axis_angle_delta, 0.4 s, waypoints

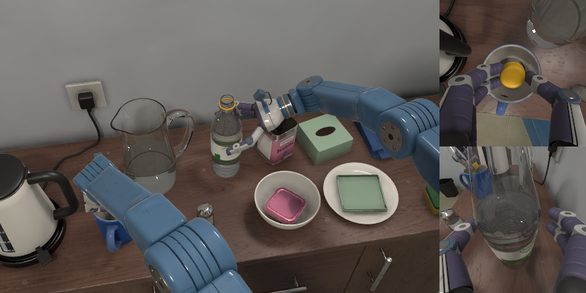R 783 -150 140, 41 82 -39, 89 -46 -3, 103, tips 0 -61 146, 12 59 147, -12 59 147. L 786 182 134, 38 -17 -91, -40 -92 0, 29, tips 0 25 145, 12 -21 146, -12 -22 146. Camera 150 376 1074, 50 -40 -77, -62 -78 0

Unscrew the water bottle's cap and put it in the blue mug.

right position: 0.0 0.0 0.0; rotation: -0.24 -0.34 0.91 0.9; gripper: 10.3; thumb: 0.0 0.0 0.0; index: 0.0 0.0 0.0; middle: 0.0 0.0 0.0
left position: 0.0 0.0 0.1; gripper: 1.4; thumb: 0.0 -3.1 -1.4; index: 0.0 2.6 -1.1; middle: 0.0 2.7 -1.2
